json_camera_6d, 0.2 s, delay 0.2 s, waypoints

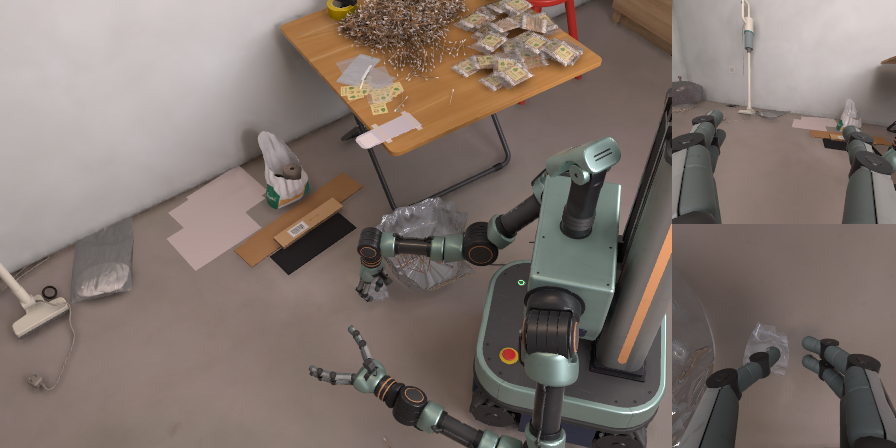R 121 209 2209, 9 66 75, -74 55 -39, 23, tips 0 -13 146, 12 28 147, -12 28 147. L -4 321 1764, -77 -47 43, 64 -62 46, 126, tips 0 75 145, 12 -74 147, -12 -74 147. Camera 1853, -10 -66 -75
{"right": {"position": [0.121, 0.209, 2.209], "rotation": [0.665, 0.519, -0.537, -0.741, 0.548, -0.388], "gripper": 0.023, "thumb": [0.000, -0.013, 0.146], "index": [0.012, 0.028, 0.147], "middle": [-0.012, 0.028, 0.147]}, "left": {"position": [-0.004, 0.321, 1.764], "rotation": [-0.051, -0.628, -0.776, 0.641, -0.616, 0.457], "gripper": 0.126, "thumb": [0.000, 0.075, 0.145], "index": [0.012, -0.074, 0.147], "middle": [-0.012, -0.074, 0.147]}}

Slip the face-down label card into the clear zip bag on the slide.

{"right": {"position": [0.117, 0.206, 2.215], "rotation": [0.665, 0.520, -0.537, -0.741, 0.548, -0.388], "gripper": 0.022, "thumb": [0.000, -0.010, 0.146], "index": [0.012, 0.028, 0.146], "middle": [-0.012, 0.028, 0.146]}, "left": {"position": [-0.004, 0.321, 1.763], "rotation": [-0.065, -0.629, -0.774, 0.640, -0.622, 0.452], "gripper": 0.126, "thumb": [0.000, 0.075, 0.145], "index": [0.012, -0.074, 0.147], "middle": [-0.012, -0.074, 0.147]}}
